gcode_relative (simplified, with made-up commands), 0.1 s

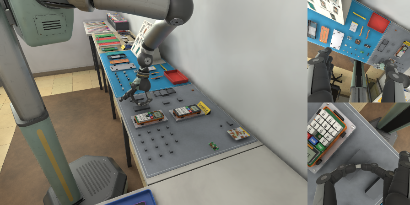R 330 -232 22, -27 -8 -96, -45 89 5, 9, tips 0 -15 129, 23 97 134, 0 12 131, -23 96 135. L 595 52 429, 0 0 -100, 0 -100 0, 126, tips 0 76 145, 23 -74 147, 0 -74 147, -23 -74 147. Base. Camera -113 -866 557, 54 63 -56, 76 -65 0

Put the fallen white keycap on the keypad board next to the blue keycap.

T1 G91 G1 X0.0 Y-0.8 Z-0.2 A2.3 B-4.9 C-0.6 S5.9
T2 G91 G1 X-0.2 Y-0.3 Z0.1
